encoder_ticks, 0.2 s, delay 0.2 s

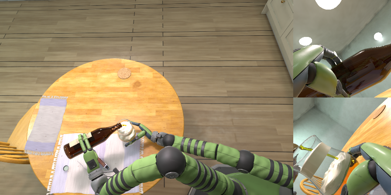R joints -70 102 -3 27 -8 -19 93, 336 735 84, -34 94 -3, 94 34 0, 94, tips 14 -11 146, 23 101 144, 6 96 144. L joints 56 21 -45 101 129 92 -136, 261 901 208, 77 47 -42, -37 -21 -91, 79, tips 13 8 144, 23 -86 144, 6 -86 144. Torso joints 275. Camera -8 554 1152, 48 6 -87, 3 -100 -5
1256,3206,2012,2355,1954,1834,3108,94,14,-11,146,23,101,144,6,96,144,2687,2286,1531,3200,3521,3094,503,79,13,8,144,23,-86,144,6,-86,144,275

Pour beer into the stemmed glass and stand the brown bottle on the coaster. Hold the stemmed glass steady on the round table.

1256,3204,2011,2358,1955,1833,3107,79,15,-1,149,22,89,144,6,88,143,2699,2300,1553,3227,3551,3084,578,63,16,-24,149,22,-65,141,6,-75,142,275
